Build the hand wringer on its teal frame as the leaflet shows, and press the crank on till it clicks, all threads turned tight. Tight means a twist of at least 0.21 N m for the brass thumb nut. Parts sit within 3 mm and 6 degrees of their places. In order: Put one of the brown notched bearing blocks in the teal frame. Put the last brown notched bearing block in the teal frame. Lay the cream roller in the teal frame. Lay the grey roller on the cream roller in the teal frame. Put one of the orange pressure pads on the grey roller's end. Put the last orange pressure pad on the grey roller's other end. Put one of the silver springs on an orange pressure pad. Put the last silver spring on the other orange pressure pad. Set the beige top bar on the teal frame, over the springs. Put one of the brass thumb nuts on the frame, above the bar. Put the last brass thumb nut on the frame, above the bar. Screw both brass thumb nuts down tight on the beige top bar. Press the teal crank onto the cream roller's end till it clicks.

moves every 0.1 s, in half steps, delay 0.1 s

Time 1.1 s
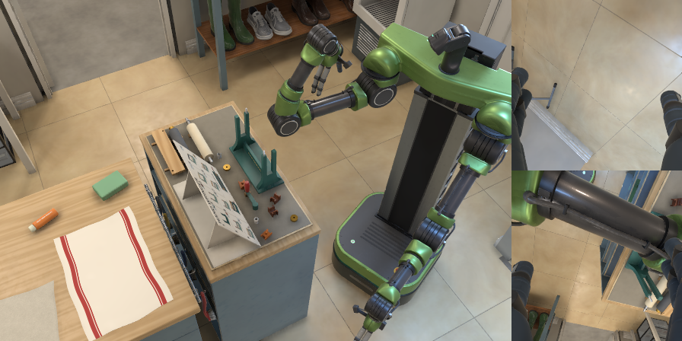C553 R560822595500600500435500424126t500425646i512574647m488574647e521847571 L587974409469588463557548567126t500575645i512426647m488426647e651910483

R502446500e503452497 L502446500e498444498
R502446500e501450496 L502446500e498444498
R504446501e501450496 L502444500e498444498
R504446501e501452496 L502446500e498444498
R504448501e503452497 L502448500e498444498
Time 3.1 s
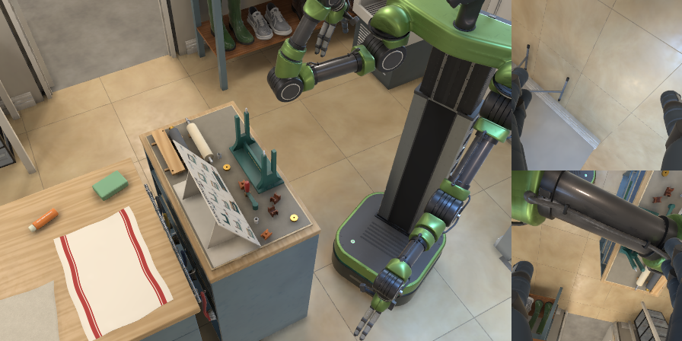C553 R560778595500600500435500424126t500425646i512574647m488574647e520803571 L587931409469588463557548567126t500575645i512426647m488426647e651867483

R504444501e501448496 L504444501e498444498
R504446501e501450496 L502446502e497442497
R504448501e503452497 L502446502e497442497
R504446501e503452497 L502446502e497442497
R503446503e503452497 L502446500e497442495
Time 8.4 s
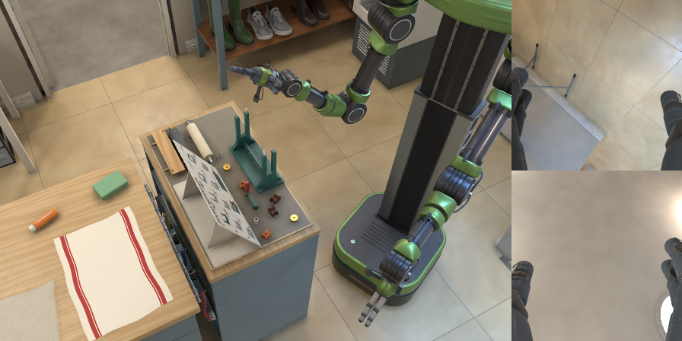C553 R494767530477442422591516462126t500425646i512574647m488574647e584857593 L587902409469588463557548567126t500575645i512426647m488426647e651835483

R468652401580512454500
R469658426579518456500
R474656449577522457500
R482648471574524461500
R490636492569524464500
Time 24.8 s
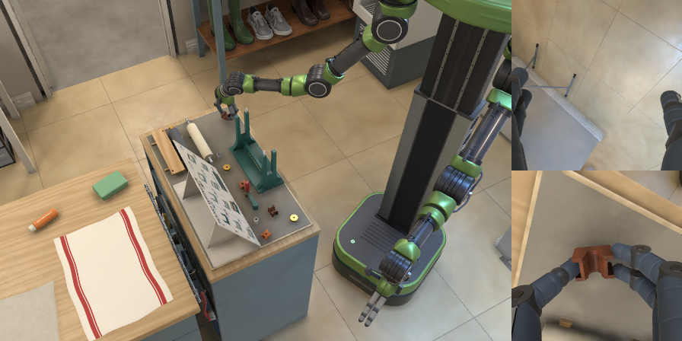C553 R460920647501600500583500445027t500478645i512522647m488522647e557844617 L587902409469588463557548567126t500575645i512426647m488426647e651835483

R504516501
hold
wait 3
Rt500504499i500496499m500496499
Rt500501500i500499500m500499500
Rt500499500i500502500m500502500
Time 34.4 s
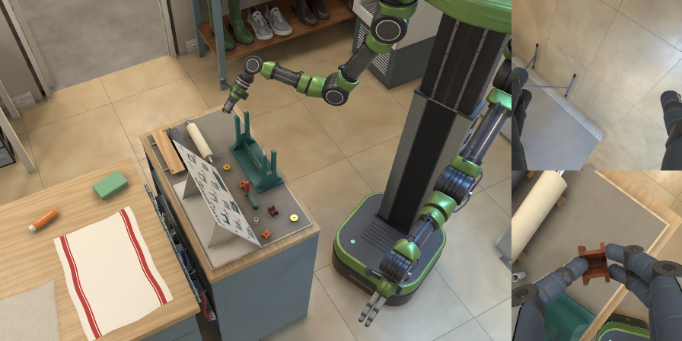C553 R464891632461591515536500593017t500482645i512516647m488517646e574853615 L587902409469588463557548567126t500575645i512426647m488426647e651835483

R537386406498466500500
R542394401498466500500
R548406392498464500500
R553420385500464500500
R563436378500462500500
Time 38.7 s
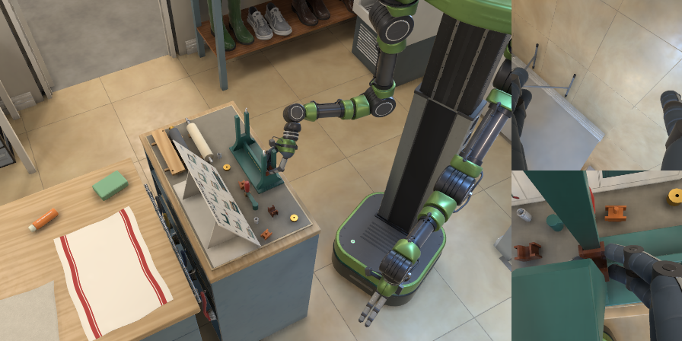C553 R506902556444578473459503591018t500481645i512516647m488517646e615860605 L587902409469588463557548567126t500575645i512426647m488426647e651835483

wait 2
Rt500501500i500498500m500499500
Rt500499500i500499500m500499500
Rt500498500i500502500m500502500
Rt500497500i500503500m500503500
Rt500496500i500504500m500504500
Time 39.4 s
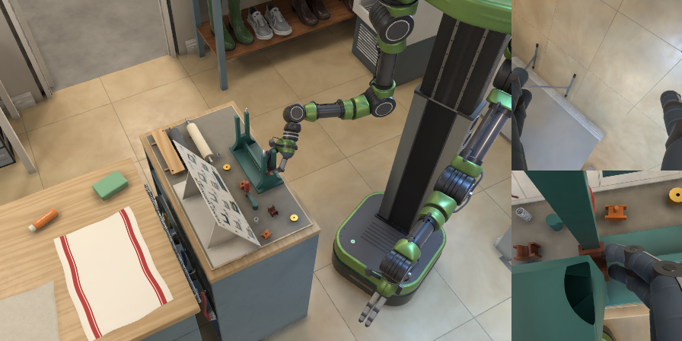C553 R506902556444578473459503591021t500479645i512517647m488519646e615860605 L587902409469588463557548567126t500575645i512426647m488426647e651835483

Rt500494500i500508500m500506500
Rt500496500
hold
Rt500499500
hold
R509490506
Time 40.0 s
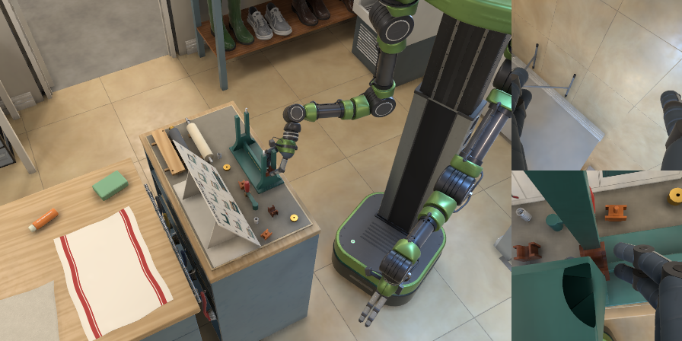C553 R506902556444578473459503591034t500474646i512525647m488525646e615860605 L587902409469588463557548567126t500575645i512426647m488426647e651835483

R520472510
R537450518
R554428526
R564422528503492505500
R566426524506482510500
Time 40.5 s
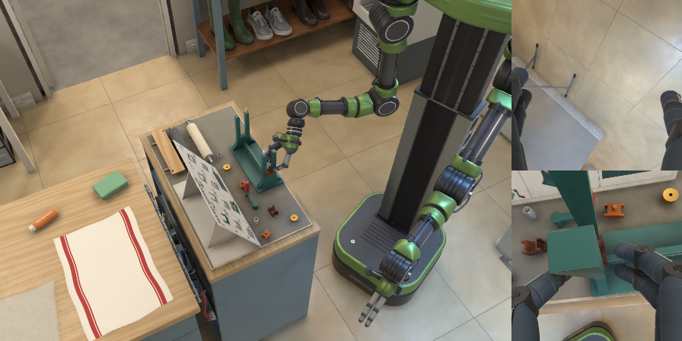C553 R511896558444578473459503591035t500473646i512526647m488525646e620860606 L587902409469588463557548567126t500575645i512426647m488426647e651835483

R562448515512466519500t500497500i500502499m500503500
R554474504516452528500
R546496494521440535500t500498500i500502500
R540510486522432540500
R535516481522428540500
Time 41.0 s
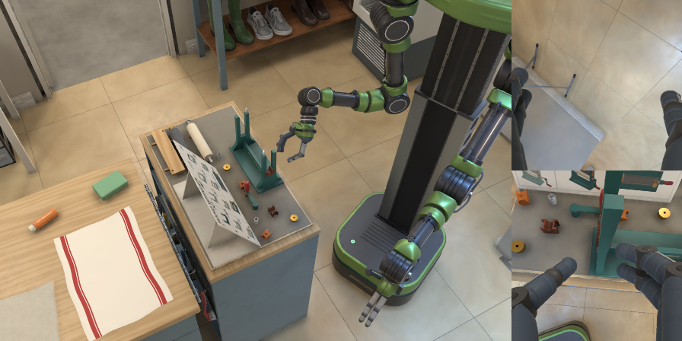C553 R523886561441573465439488578039t500471646i512527646m488528646e629858607 L588902409469588463557548567126t500575645i512426647m488426647e651835483

R529518478522426540500
R526518475522426540500
R520518472522426540500
R515518468523426538500
R511518466523426538500
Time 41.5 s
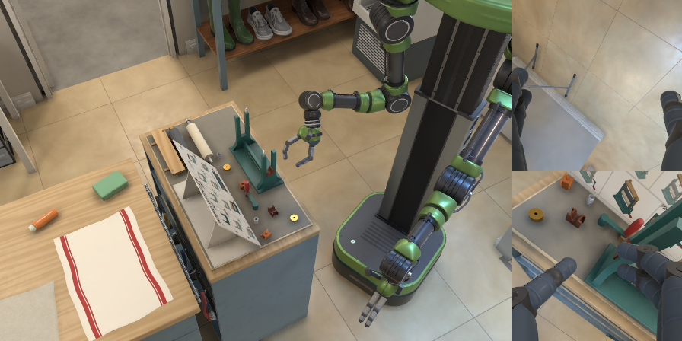C553 R529890554446562444416454530040t500471646i512528647m488528646e628858608 L588902409469588463557548567126t500575645i512426647m488426647e651835483

R508518465523426538500
R506518464522426540500
R504518464522426540500
R502518464523426538500
R500518463523426538500
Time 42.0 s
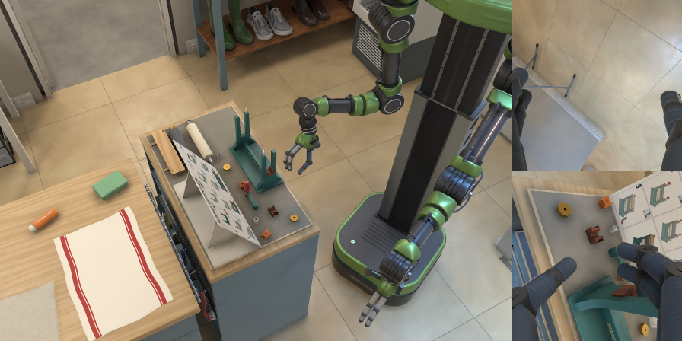C553 R530893547461560430428433483040t500471646i512528647m488528646e622859608 L587902409469588463557548567126t500575645i512426647m488426647e651835483

R498516463523426538500
R496516462523424538500
R496516462523424538500
R493516464523424536500
R493516464523426536500
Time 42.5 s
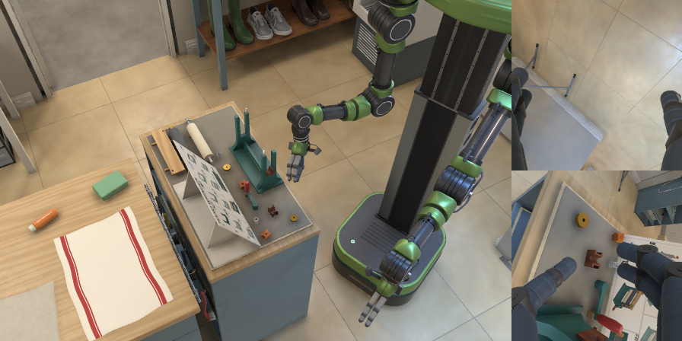C553 R530897539484564425468424443040t500471646i512528647m488528646e612860605 L587902409469588463557548567126t500575645i512426647m488426647e651835483

R491514463521426535500
R491516465521424535500
R487514466521424535500
R484514468521424535500
R480514469521424535500
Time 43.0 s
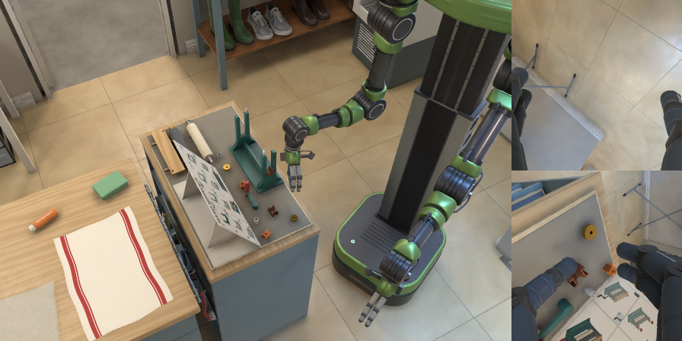C553 R528901532506574433523433429040t500471646i512528647m488528646e603860601 L587902409469588463557548567126t500575645i512426647m488426647e651835483

R479514473521424535500
R474514476521424533500
R472514478521424533500
R470514479521422533500
R469514481520422533500
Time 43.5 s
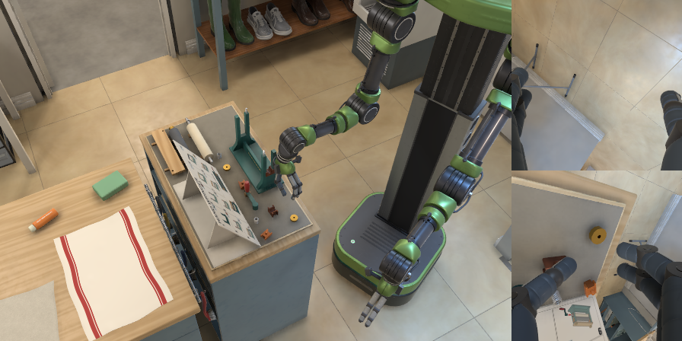C553 R524905526518586452572455447040t500471646i512528647m488528646e596859595 L587902409469588463557548567126t500575645i512426647m488426647e651835483

R469514483520422531500
R468516487520424531500
R466514487520422531500
R468516489521422533500
R468516489520422533500
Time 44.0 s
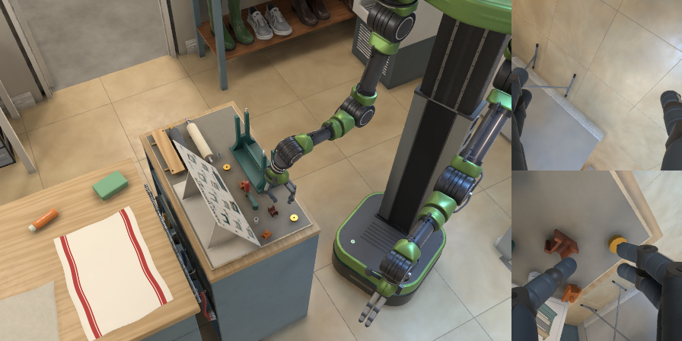C553 R517908523519595476597479491040t500471646i512528647m488528646e591858590 L587902409469588463557548567126t500575645i512426647m488426647e651835483

R469516491520424531500
R473514492518430529500
R477512495517440526500
R484508497512456519500
hold
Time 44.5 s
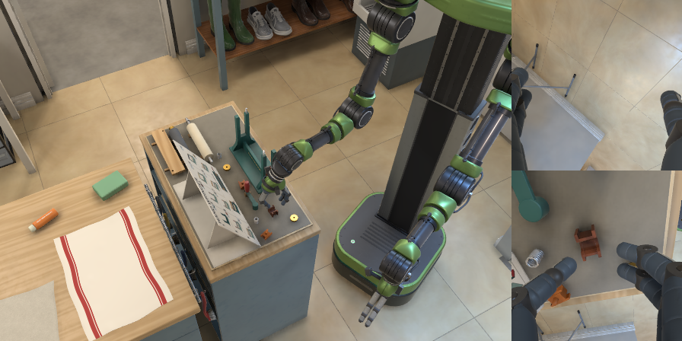C553 R510912521505600497591497540040t500471646i512528647m488528646e589857587 L587902409469588463557548567126t500575645i512426647m488426647e651835483

R496502499
R500500500500496502500
hold
R502498502
hold
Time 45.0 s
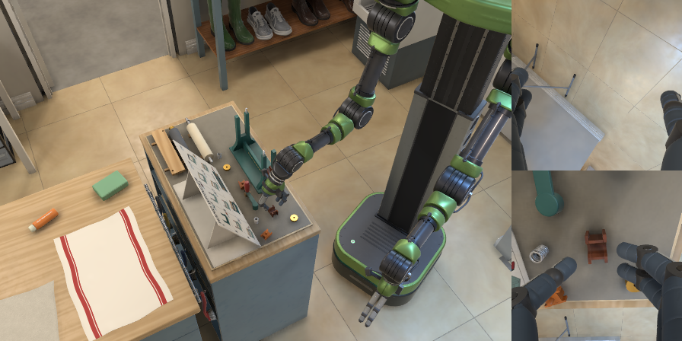C553 R509913521500600500586500550040t500471646i512528647m488528646e589857587 L587902409469588463557548567126t500575645i512426647m488426647e651835483

R502500502
R502510502
R502524502
R502536500
R502544500
R502540500
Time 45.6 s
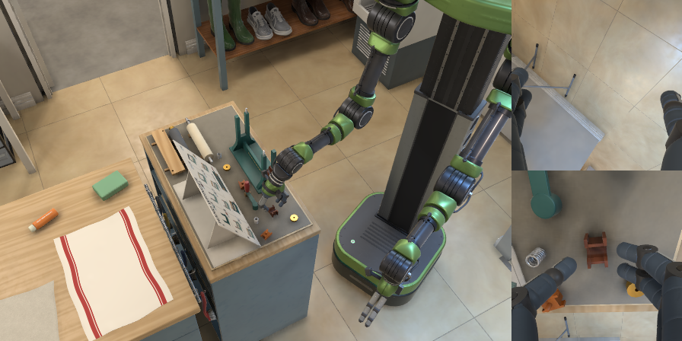C553 R509916521500600500586500550040t500471646i512528647m488528646e589857587 L587902409469588463557548567126t500575645i512426647m488426647e651835483

R502534502t500504500i500495500m500496500
R502522502t500505500m500495500
Rt500505500i500494500
Rt500505500i500494500m500495500
R502498500t500505500i500494500m500495500
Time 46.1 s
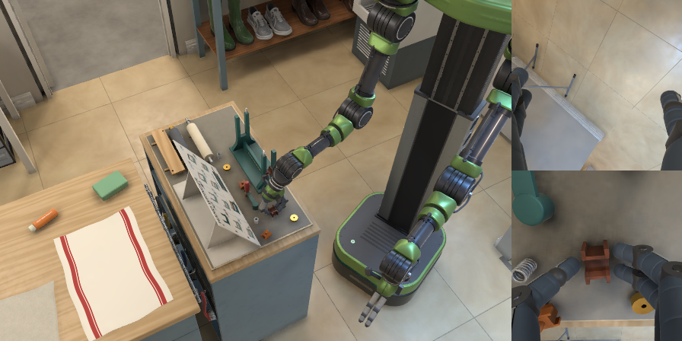C553 R509923521500600500586500551031t500475646i512523647m488524646e589857587 L587902409469588463557548567126t500575645i512426647m488426647e651835483

Rt500505500i500494500m500495500
Rt500505500i500494500m500495500
Rt500501500i500499500m500495500
Rt500501499i500498499m500499500
Rt500505498i500496498m500498499
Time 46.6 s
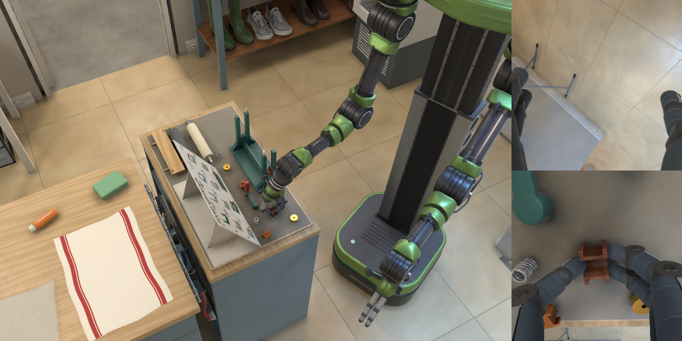C553 R509923521500600500586500550020t500480646i512517647m488518647e589857587 L587902409469588463557548567126t500575645i512426647m488426647e651835483

Rt500509497i500493497m500497498
Rt500510497i500492498m500495498
R502496502i500492498m500495498
R502482502500504500500
R497464505500510498500t500506498i500493498m500496499
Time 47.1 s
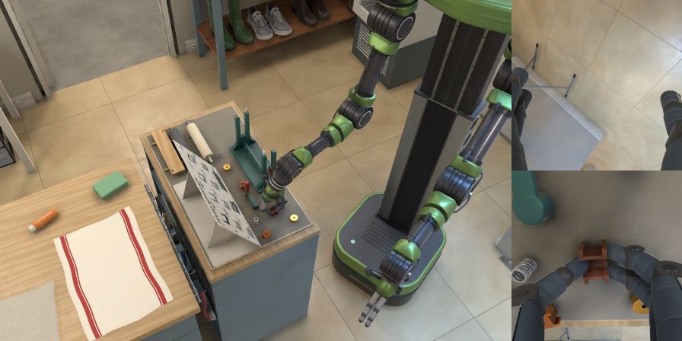C553 R509923521500600500586500550017t500483645i512517647m488517646e589857587 L587902409469588463557548567126t500575645i512426647m488426647e651835483

R481438510500518498500t500505498i500495498m500497499
R463420521502526498500
R441408536502538498500
R426404550503548497500i500494498
R415404564503556497500
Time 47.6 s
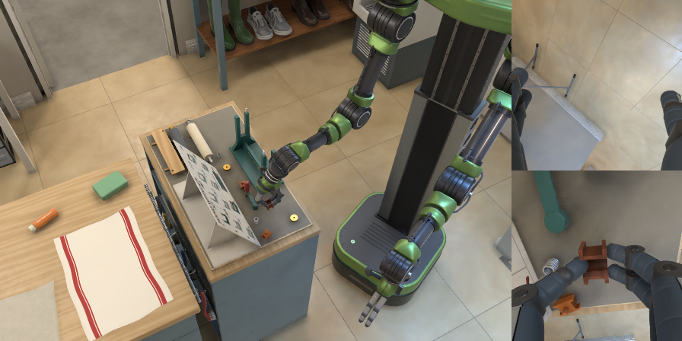C553 R504911524501600501592499538017t500482645i512517647m488517646e586856586 L588902409469588463557548567126t500575645i512426647m488426647e651835483

R415406574504560499500
R418408585504562499500
R426412595504564501500t500506498m500496499
R438416607502564500500t500507498i500493498m500495499
R451420616502562500500t500508497i500492497
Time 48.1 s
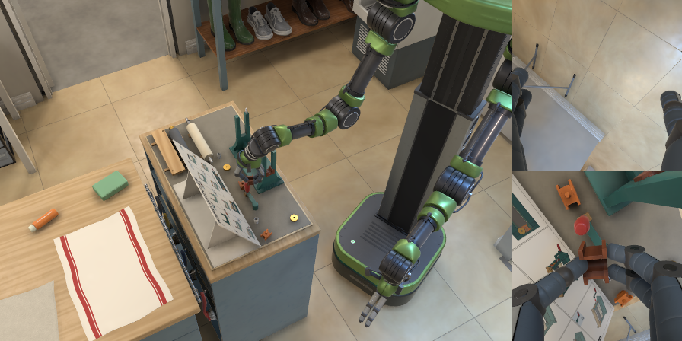C553 R486892539503600501600497497017t500482645i512517647m488517646e575852583 L587902409469588463557548567126t500575645i512426647m488426647e651835483

R465426625502560502500
R476430632502558502500m500495498
R487434636502558502500
R495438638502558502500
R501442639502558502500
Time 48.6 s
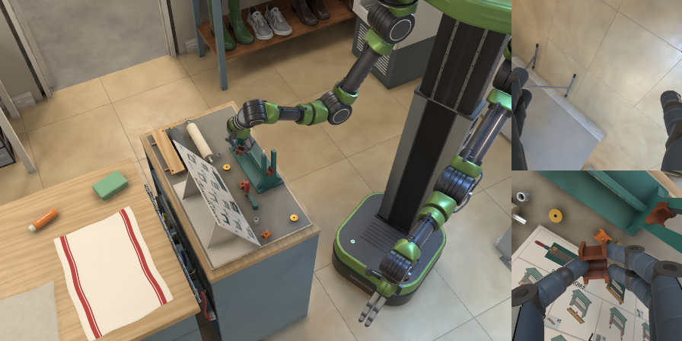C553 R478877564502600500589498455017t500483645i512516647m488517646e569850588 L587902409469588463557548567126t500575645i512426647m488426647e651835483

R505444640502558502500
R507448639502558502500
R507452637502558502500
R509462621502554502500
R510470598500546502500
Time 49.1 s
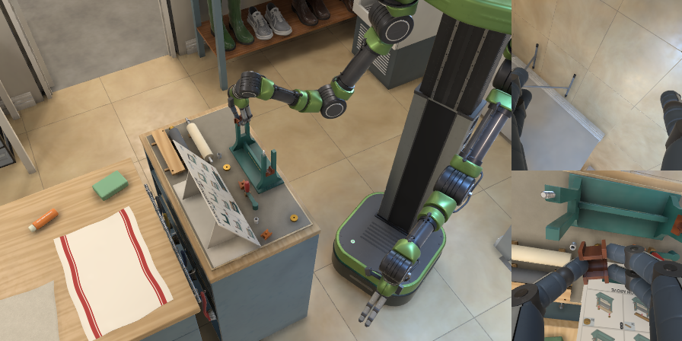C553 R478866593500600500563499423017t500483645i512516646m488517646e565849595 L587902409469588463557548567126t500575645i512426647m488426647e651835483

R507480563500530500500
Rt500505499i500495499m500497499
hold
hold
R504498501502500500500i500494498
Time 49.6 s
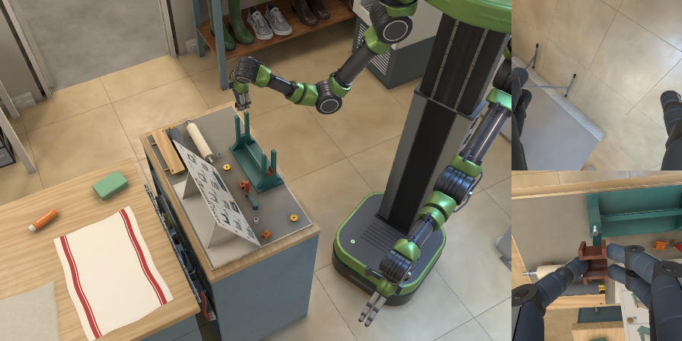C553 R479862606500600499546499411017t500482645i512517647m488517646e563848599 L587902409469588463557548567126t500575645i512426647m488426647e651835483

hold
R504498501
hold
R504504499502500500500t500504499i500495499m500498500
R505514497504500499500t500503499i500496499
R505528497507502497500
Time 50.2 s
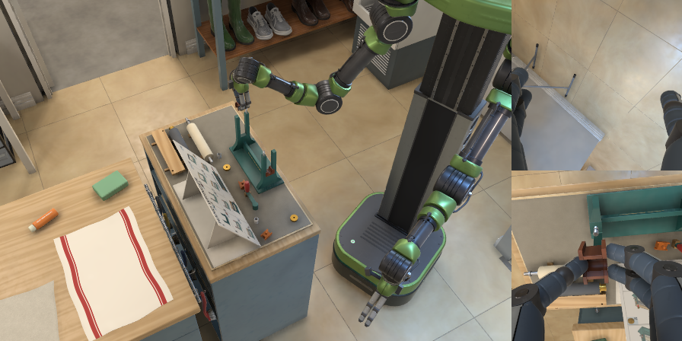C553 R479862606500600500546500411017t500482645i512517647m488517646e563848599 L587902409469588463557548567126t500575645i512426647m488426647e651835483

R505542497509502498500t500502499m500499499
R504554499
R504562499503500503500
R504564501498500508500i500497499
R506562501493500515500
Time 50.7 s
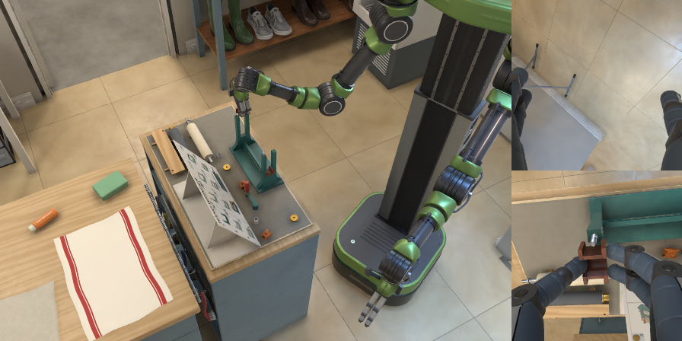C553 R479871606501600505545504411018t500482645i512517647m488518646e566850598 L587902409469588463557548567126t500575645i512426647m488426647e651835483

R507554504489500522500
R507546504483500531500
R509540504482500537500
R509536504479500541500
R509534504479500542500
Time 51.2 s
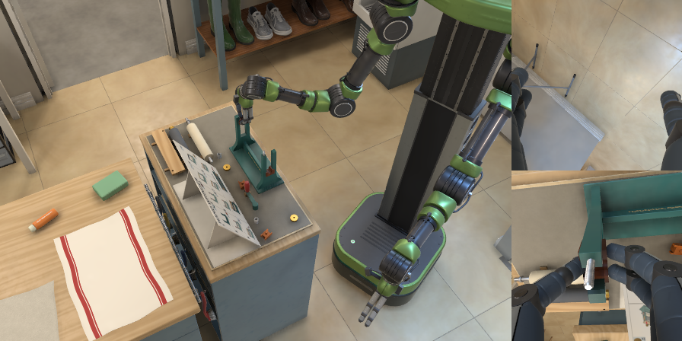C553 R480883606485599497544504410018t500482645i512517647m488518646e578855601 L587902409469588463557548567126t500575645i512426647m488426647e651835483

R509534504479500542500
R509540504479500541500
R507550504479500539500
R508556502483500533500
R508560502486500528500
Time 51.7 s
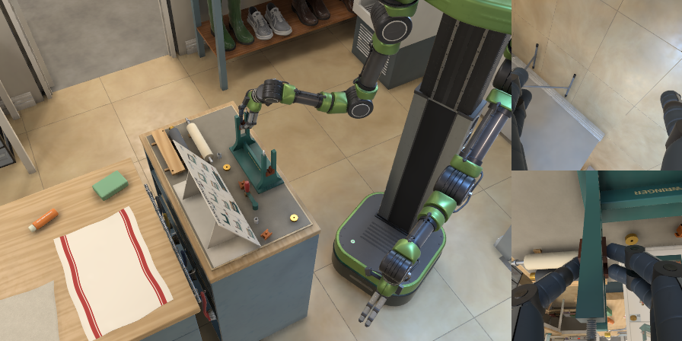C553 R480891606458589483543503410018t500482645i512517647m488518646e596860603 L587902409469588463557548567126t500575645i512426647m488426647e651835483

R506554501490500520500
R506546501493500513500
R504532501
hold
hold
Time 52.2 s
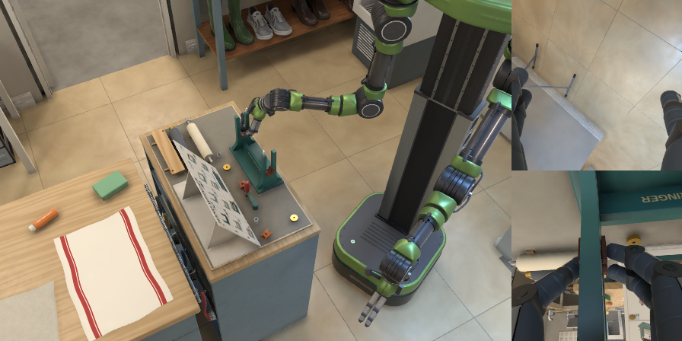C553 R480901606446581476543502410018t500482645i512517647m488518646e605860604 L587902409469588463557548567126t500575645i512426647m488426647e651835483

hold
hold
Rt500501500i500498500m500499500
Rt500501500i500500501m500501500
Rt500499500i500502500m500502500
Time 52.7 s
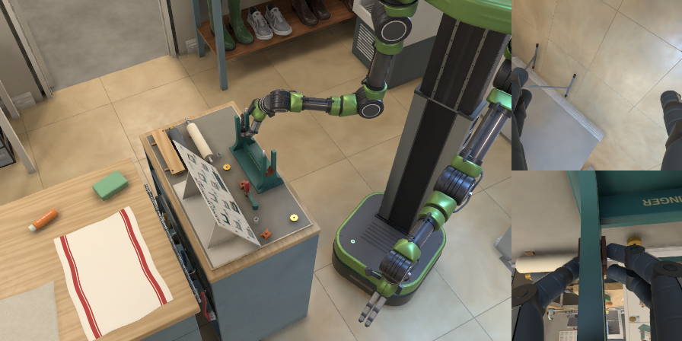C553 R480902606446581476543502410019t500481645i512517647m488518646e605860604 L587902409469588463557548567126t500575645i512426647m488426647e651835483

Rt500497500i500503500m500503500
Rt500496500i500504499m500504500
Rt500494499i500508499m500506500
Rt500494500i500506499
Rt500496501i500504500m500503501
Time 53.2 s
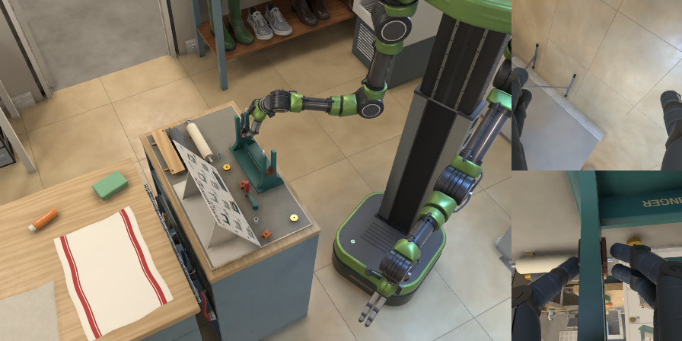C553 R480902606446581476543502410030t500476645i512523647m488523646e605860604 L587902409469588463557548567126t500575645i512426647m488426647e651835483

Rt500499501
hold
R507488504 L517494497499494504500t500491500i500509500m500509500
R518472510 L541486490498480508500t500488500i500512500m500512500
R535450516 L574476481497464514500t500489500i500511500m500511500
R551430521 L604466473495450522500t500489500i500511500m500511500
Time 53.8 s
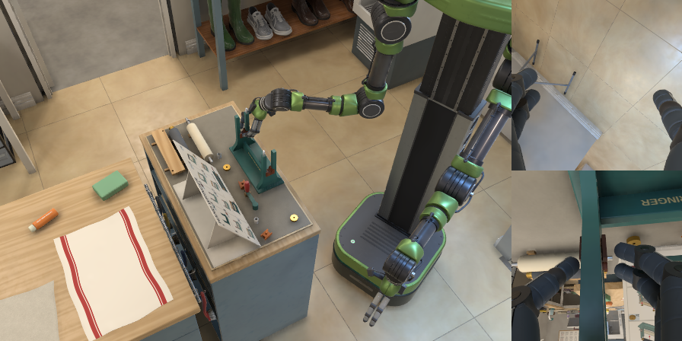C553 R482900607446581476543502410034t500474646i512526647m488525647e606860604 L591901408469587461552549570112t500565646i512436647m488436647e653837484

R562424515500498500500t500492500i500507500m500508500 L626460468495440525500t500489500i500511500m500511500
R571436501501494496500t500488500i500511500m500512500 L638456466494434529500t500489500i500511500m500511500
R574466477500488492500 L641454465494432529500t500489500i500511500m500511500
R573502448501484488500 L640454467494430529500t500489500i500511500m500511500
R566530430501480488500 L638454466492432529500t500489500i500511500m500511500
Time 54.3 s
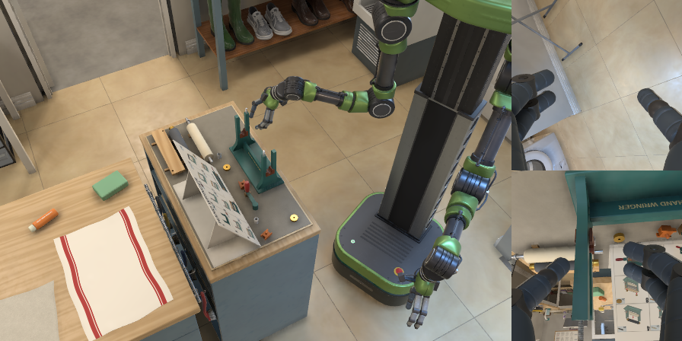C553 R495888607449582474547501411055t500463646i512535647m488535647e615860604 L616892401474580445508558581080t500549646i512452647m488452647e669848491

R554540428501480488500 L638452468492432529500t500489500i500511500m500511500
R538534445500484492500 L627456472493438525500t500489500i500512500m500512500
R523522468 L609460476495446523500t500488500i500512500m500512500
R511510488498496498500 L579472482497460516500t500494499i500505499m500505499
L547484492t500480494i500515496m500515496
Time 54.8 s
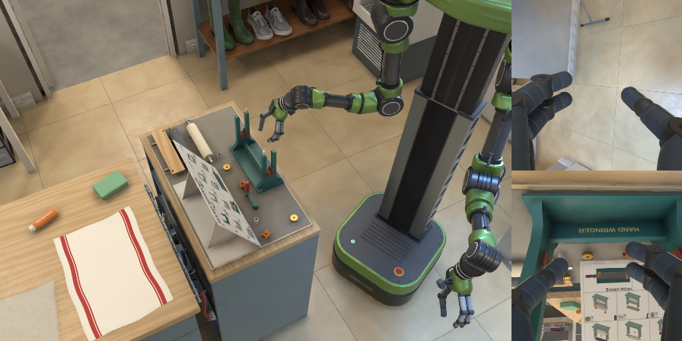C553 R504895595457585470556499417057t500462646i512536647m488537647e623859605 L643883394487573433462558572046t500532646i512469647m488469647e681853498

L521492498497490503500t500494499i500504499m500504499
L506496501t500482495i500515497m500515497
Lt500507503i500496502m500496502
Li500495502m500495502
Lt500511503
